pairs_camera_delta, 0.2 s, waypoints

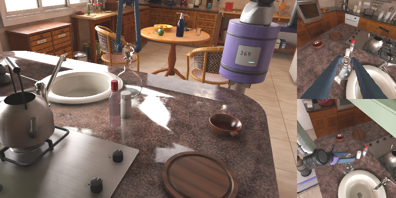R -95 -249 1094, 2 97 -25, -100 -1 -10, 58. Camera 551, 5 -88 -46

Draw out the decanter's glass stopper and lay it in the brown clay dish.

position x=+1 y=-8 z=-4 rotation rx=-0.4 ry=-0.3 rz=-0.6 grip=-10
